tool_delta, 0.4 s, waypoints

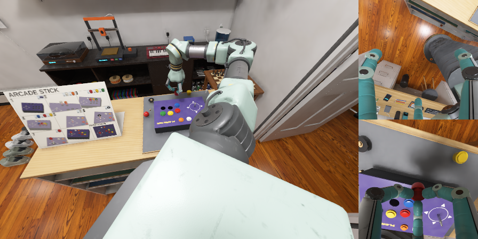R -14 479 601, 0 100 1, 99 0 -11, 18, tips 0 -18 132, 15 8 133, -15 8 133. L -432 132 -85, 0 100 0, 46 0 89, 142, tips 0 82 147, 71 -41 147, -71 -41 147. Base. Head -62 52. Camera 604, 0 79 62, 100 0 0

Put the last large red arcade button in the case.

R409473507500499502485t500505497i492496495m507497496 L500500500500500500500 B500500500 E501500
